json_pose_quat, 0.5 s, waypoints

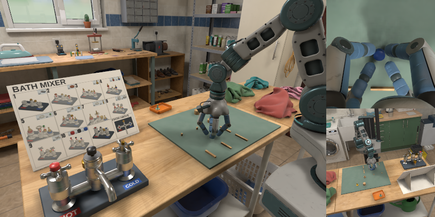R 486 103 38, 0 0 -100, 86 -51 0, 30, tips 0 -25 157, 23 0 157, 0 24 158, -27 0 157. Base. Camera -105 592 478, 84 -36 -41, -39 -92 2
{"arm": {"position": [0.486, 0.103, 0.038], "rotation": [0.000, 0.868, 0.496, 0.001], "gripper": 0.030, "thumb": [0.000, -0.025, 0.157], "index": [0.023, 0.000, 0.157], "middle": [0.000, 0.024, 0.158], "ring": [-0.027, 0.000, 0.157]}, "base": [0.000, 0.000, 0.000]}

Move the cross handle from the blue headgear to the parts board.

{"arm": {"position": [0.473, 0.154, 0.131], "rotation": [0.000, 0.873, 0.487, 0.003], "gripper": 0.043, "thumb": [0.000, -0.031, 0.157], "index": [0.031, 0.000, 0.157], "middle": [0.000, 0.031, 0.158], "ring": [-0.030, 0.000, 0.157]}}
